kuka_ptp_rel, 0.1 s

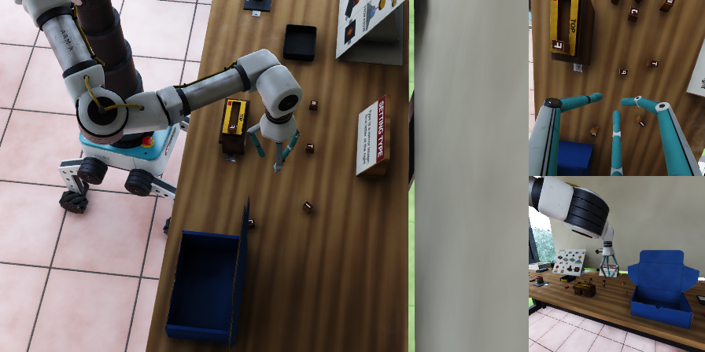R joints 56 48 -67 95 67 -88 55, 587 -296 106, 0 1 -100, 98 -20 0, 33, tips 0 -38 199, 13 8 199, -14 7 199. Torso joints 478. Base. Camera 761 -1141 1568, -11 47 -87, 97 26 2

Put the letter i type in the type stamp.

PTP_REL {A1 1.11, A2 -2.77, A3 0.04, A4 -7.10, A5 0.10, A6 0.70, A7 -0.88}
GRIP(32.7)
